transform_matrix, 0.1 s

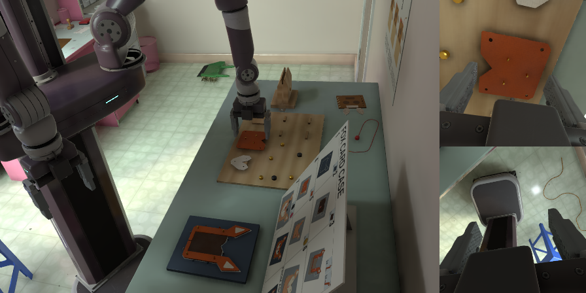R 287 -168 221, 0 0 -100, 0 -100 0, 94. L 310 428 45, 0 0 -100, -91 -42 0, 94. Base. Camera 962 -363 746, -58 57 -59, 75 65 -11
right matrix: 1.000 0.000 -0.002 0.287 0.000 -1.000 -0.002 -0.168 -0.002 0.002 -1.000 0.221; gripper: 0.094
left matrix: 0.415 -0.910 0.000 0.310 -0.910 -0.415 0.004 0.428 -0.004 -0.002 -1.000 0.045; gripper: 0.094
base: 0.000 0.000 0.000

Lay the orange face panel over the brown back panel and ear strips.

right matrix: 1.000 0.000 -0.002 0.288 0.000 -1.000 -0.002 -0.168 -0.002 0.002 -1.000 0.222
left matrix: 0.415 -0.910 0.000 0.310 -0.910 -0.415 0.005 0.428 -0.004 -0.002 -1.000 0.033
